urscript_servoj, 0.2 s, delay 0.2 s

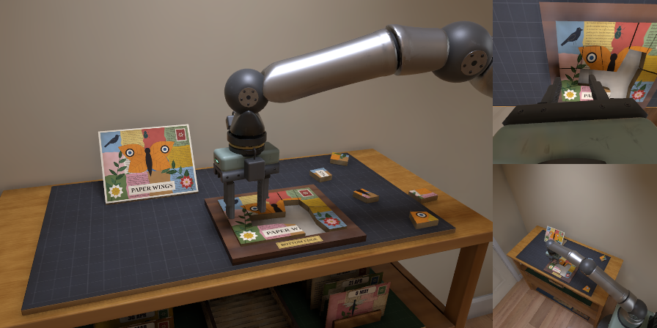R joints 3 60 -14 47 13 74 70, 732 -110 60, 0 0 -100, -99 -10 0, 53. Torso joints 471. Base. Camera 942 545 449, -28 -87 -40, -95 30 1
servoj([0.0590, 1.0477, -0.2523, 0.8290, 0.2263, 1.2896, 1.2157])
rq_move(132)
set_torso([0.471])
set_base([0.000, 0.000, 0.0000])

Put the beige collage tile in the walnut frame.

servoj([0.1635, 0.8698, -0.1242, 1.1440, 0.1048, 1.1417, 0.4935])
